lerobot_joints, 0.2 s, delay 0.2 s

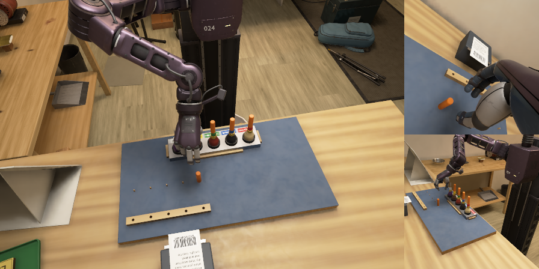R joints 113 37 -125 110 59 -64 98, 548 -141 140, 3 0 -100, 97 -24 3, 29, tips 12 18 104, 20 60 105, 5 60 105, -8 35 54, -18 32 49. Torso joints 682. Base. Camera 914 -144 719, -59 4 -81, 15 99 -6
{"j1.pos": 113.1, "j2.pos": 37.4, "j3.pos": -125.0, "j4.pos": 109.8, "j5.pos": 58.6, "j6.pos": -63.6, "j7.pos": 97.6, "grip.pos": 37, "thumb_x.pos": 12.1, "thumb_y.pos": 18.0, "thumb_z.pos": 104.4, "index_x.pos": 20.0, "index_y.pos": 59.8, "index_z.pos": 105.2, "middle_x.pos": 5.2, "middle_y.pos": 60.2, "middle_z.pos": 105.1, "ring_x.pos": -8.2, "ring_y.pos": 34.6, "ring_z.pos": 54.4, "little_x.pos": -18.2, "little_y.pos": 32.4, "little_z.pos": 49.5, "t1.pos": 682.0, "forward.pos": 0.0, "left.pos": 0.0, "turn_left.pos": 0.0}

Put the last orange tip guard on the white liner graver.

{"j1.pos": 106.0, "j2.pos": 35.7, "j3.pos": -124.3, "j4.pos": 103.2, "j5.pos": 54.3, "j6.pos": -60.6, "j7.pos": 97.1, "grip.pos": 37, "thumb_x.pos": 12.2, "thumb_y.pos": 17.8, "thumb_z.pos": 104.2, "index_x.pos": 19.9, "index_y.pos": 59.9, "index_z.pos": 105.2, "middle_x.pos": 5.1, "middle_y.pos": 60.7, "middle_z.pos": 105.1, "ring_x.pos": -8.2, "ring_y.pos": 34.1, "ring_z.pos": 54.9, "little_x.pos": -17.9, "little_y.pos": 32.4, "little_z.pos": 49.1, "t1.pos": 681.5, "forward.pos": -0.1, "left.pos": -0.1, "turn_left.pos": 0.0}
